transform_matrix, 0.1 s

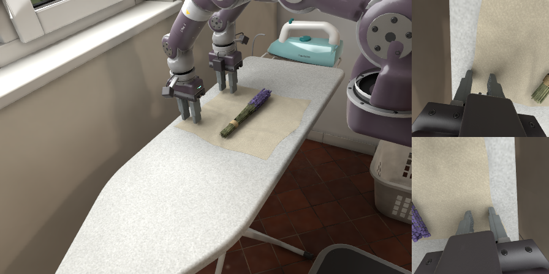R 577 -84 901, 0 0 -100, 100 1 0, 32. L 582 103 899, -1 0 -100, -100 -2 1, 32. Base. Camera -9 702 1445, 54 -59 -60, -79 -60 -12
right matrix: -0.012 1.000 0.001 0.577 1.000 0.012 0.003 -0.084 0.003 0.001 -1.000 0.901; gripper: 0.032
left matrix: 0.017 -1.000 -0.005 0.582 -1.000 -0.017 -0.004 0.103 0.004 0.005 -1.000 0.899; gripper: 0.032
base: 0.000 0.000 0.000

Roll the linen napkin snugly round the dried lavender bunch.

right matrix: -0.012 1.000 0.003 0.577 1.000 0.012 0.004 -0.084 0.004 0.003 -1.000 0.893
left matrix: 0.018 -1.000 -0.002 0.582 -1.000 -0.018 -0.005 0.103 0.005 0.002 -1.000 0.891
